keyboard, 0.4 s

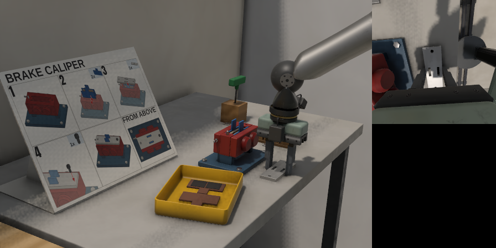R 244 510 1275, 0 100 0, 85 0 -53, 41. Camera 524, 1 31 95, 100 -4 0

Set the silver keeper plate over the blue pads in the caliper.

> a10 r44 w6 x10
